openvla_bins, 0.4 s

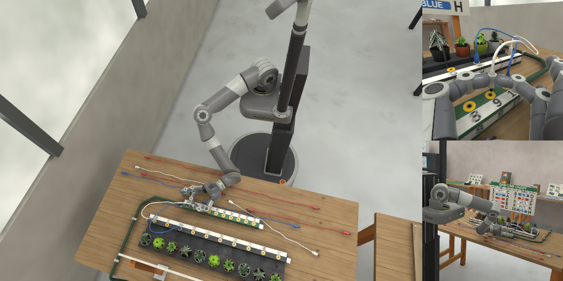R -98 360 1506, -80 57 -17, -58 -68 45, 5, tips 0 -16 158, 30 96 176, 0 13 161, -30 95 176. Base. Camera 1547, -9 -50 -86

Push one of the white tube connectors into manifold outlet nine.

129 133 135 128 128 128 0 128 128 128 128 128 128 128 128 128 128 128 128 128 128 128
